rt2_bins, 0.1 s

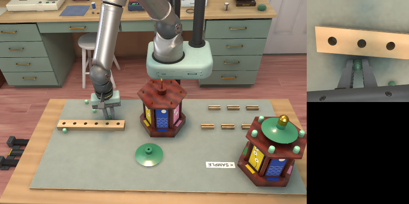R 415 -244 27, 0 0 -100, 17 -99 0, 15. Camera 1188 8 820, -74 -6 -67, -5 100 -4

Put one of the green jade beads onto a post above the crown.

0 128 128 132 128 128 128 255
